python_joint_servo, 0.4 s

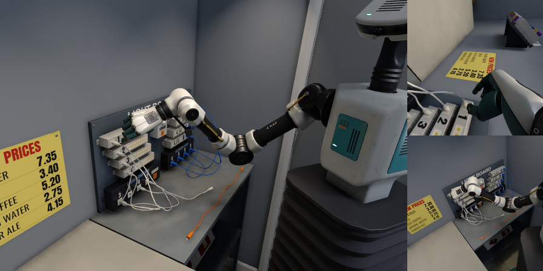R joints 28 32 108 24 -73 -48, 583 -422 335, 52 -56 -64, 76 64 5, 13, tips 15 27 124, 15 67 125, 6 44 74, -10 41 66, -21 39 60. Torso joints 457. Base. Camera 702 439 701, -39 -84 -38, -92 40 6
arm.servo_j([0.493, 0.560, 1.884, 0.418, -1.280, -0.836])
arm.gripper.move(0.013)
arm.move_thumb(0.015, 0.027, 0.124)
arm.move_index(0.015, 0.067, 0.125)
arm.move_middle(0.006, 0.044, 0.074)
arm.move_ring(-0.010, 0.041, 0.066)
arm.move_little(-0.021, 0.039, 0.060)
torso.move(0.457)
base.move(0.000, 0.000, 0.000)

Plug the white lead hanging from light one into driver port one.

arm.servo_j([0.442, 0.535, 1.947, 0.331, -1.319, -0.760])
arm.gripper.move(0.010)
arm.move_thumb(0.015, 0.031, 0.124)
arm.move_index(0.016, 0.064, 0.125)
